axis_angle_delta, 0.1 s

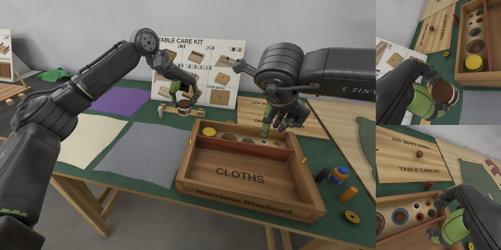R 494 -134 124, 0 -1 -100, 70 -71 1, 46, tips 15 16 124, 24 77 126, 7 77 125, -10 40 66, -22 39 59. L 578 141 124, 0 0 -100, -53 85 0, 38, tips 14 -19 124, 23 -73 125, 6 -71 125, -10 -43 56, -22 -42 51. Base. Camera 106 20 416, 76 18 -63, 22 -97 0

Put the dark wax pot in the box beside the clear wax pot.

right position: -0.6 -3.7 0.0; rotation: 0.43 0.90 -0.09 0.6; gripper: 4.6; thumb: 0.0 0.0 0.0; index: 0.0 0.0 0.0; middle: 0.0 0.0 0.0; ring: 0.0 0.0 0.0; little: 0.0 0.0 0.0
left position: -0.9 -3.3 0.1; rotation: -0.06 -0.07 -1.00 0.5; gripper: 2.3; thumb: 0.1 -1.7 -0.3; index: 0.0 1.0 -0.2; middle: 0.0 0.7 -0.2; ring: 0.0 0.0 0.0; little: 0.0 0.0 0.0
base: 0.0 0.0 0.0
